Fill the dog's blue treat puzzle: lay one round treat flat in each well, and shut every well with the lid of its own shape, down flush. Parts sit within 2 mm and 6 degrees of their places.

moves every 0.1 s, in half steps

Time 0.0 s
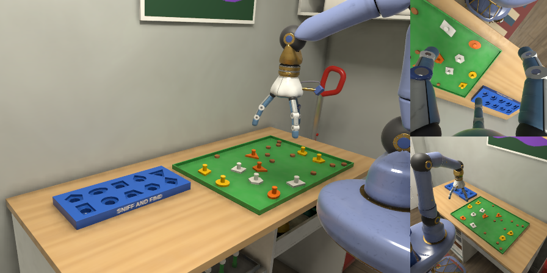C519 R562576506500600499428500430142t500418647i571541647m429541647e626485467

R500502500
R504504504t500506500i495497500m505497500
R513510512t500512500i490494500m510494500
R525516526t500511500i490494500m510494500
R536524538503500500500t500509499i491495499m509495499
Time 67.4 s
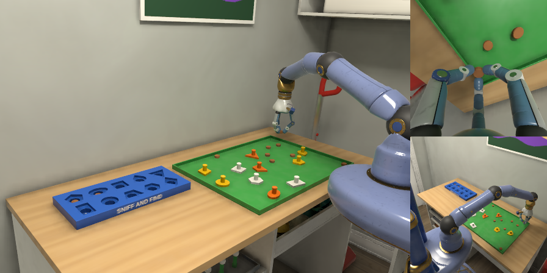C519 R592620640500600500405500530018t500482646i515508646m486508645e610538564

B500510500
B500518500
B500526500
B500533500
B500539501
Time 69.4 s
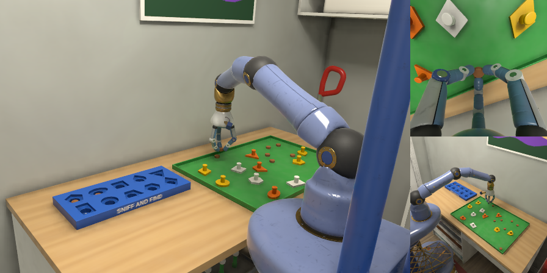C519 R520620573500600500404500529018t500482646i515508646m486508645e540538498

B500525500
B500518500
B500511500
hold
hold
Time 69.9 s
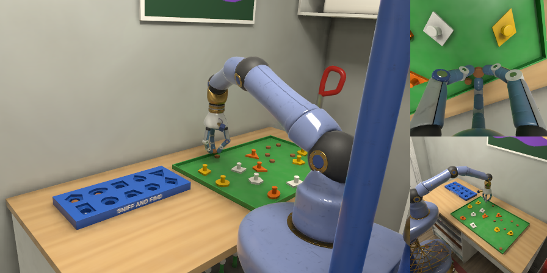C519 R515620569500600500404500529018t500482646i515508646m486508645e533538493

hold
hold
Ri496497498m505499498
hold
hold
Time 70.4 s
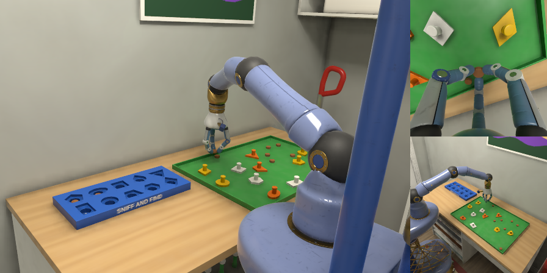C519 R515620569500600500404500529018t500483646i515508646m486509645e533538493

R493502493
R484502482
R473500468500498500500
R461500457
R448502444499496499500
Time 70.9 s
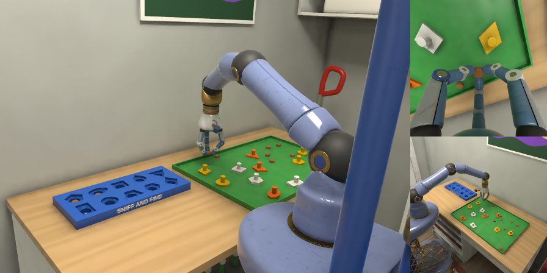C519 R509620563499600500404499529018t500483646i515508646m486509645e530533488

R438502435
R432502426500496500500
R429500424500496500500i495499498m504497498
R428500422500496500500
R426502421500496500500
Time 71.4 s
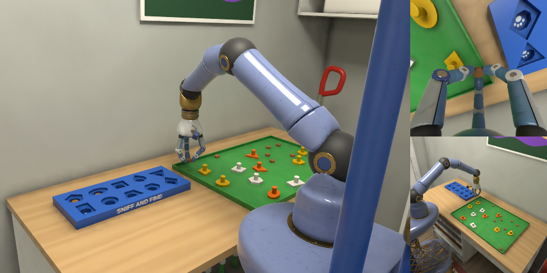C519 R489620542500600501403500525018t500483646i515509646m486508645e521525476

R428502422499496499500e465486450
R428502422499496499500e465490450
R428502422499496501500e469490451
R428500422499496501500e472492454
R428502422500496500500
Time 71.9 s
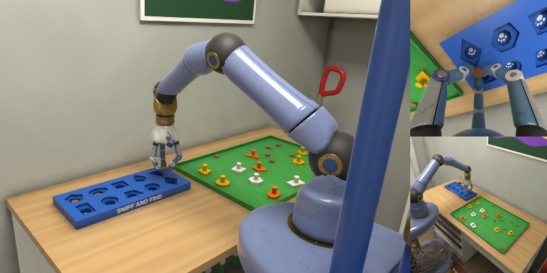C519 R470620521500600500402500521018t500483646i515509646m486508645e513522463

R428502422500496500500
R428502422499496501500
R428502422499496501500
R428502422500496500500
R426502421500496500500
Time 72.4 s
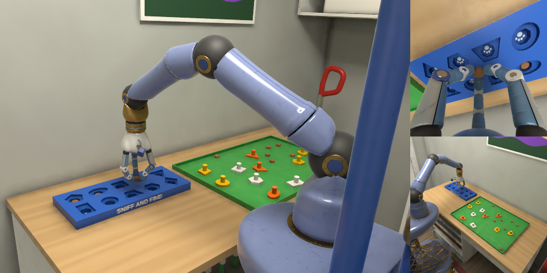C519 R451620500500600500402500518018t500483646i515509646m486508645e506523452

R428502419499496501500
R428502422499496501500t500502500i496497499
R429504424500496500500
R429504424500496500500
R435508429499496501500
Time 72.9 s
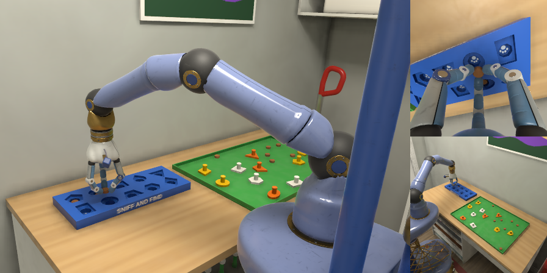C519 R434620482501600500401501515018t500482646i515508646m486508645e498530443

R444510437499496501500
R457516453
R470522468
R484522485
R494520494
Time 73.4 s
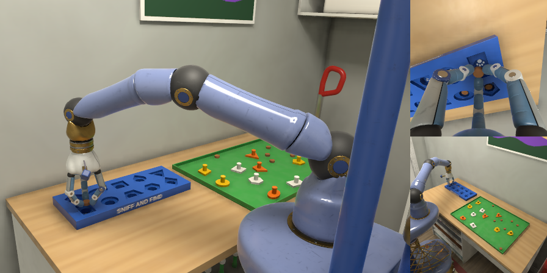C519 R423625470501600500401501513018t500482647i515508646m486508645e494539439

R499512499500498503500
hold
hold
R499506499501500499500
R497510497
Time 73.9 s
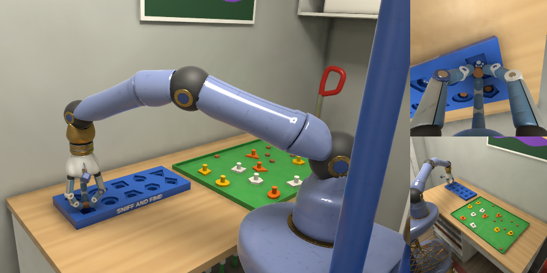C519 R423626470500600500401500512018t500482647i515508646m486508645e493539439

R497510497
R500508500
hold
hold
hold
Ri497499498m503499499
